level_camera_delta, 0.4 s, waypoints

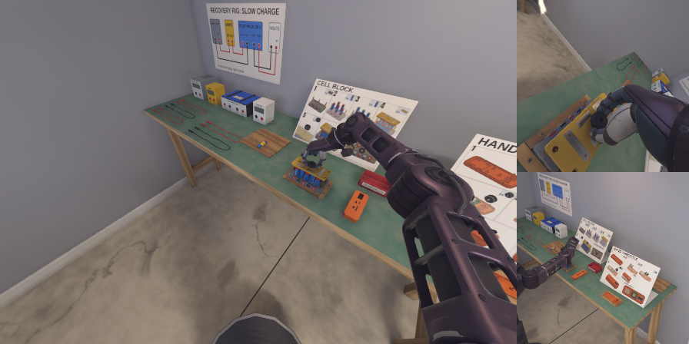R 201 432 486, 0 100 0, -89 0 47, 27, tips 12 19 104, 20 58 105, 5 59 105, -8 34 55, -17 33 50. Base. Camera 527, 0 70 72, 100 0 0

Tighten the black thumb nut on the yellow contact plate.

R501500500500564499479t505539481i498481493m499482492r500500498l500500498 B500500500
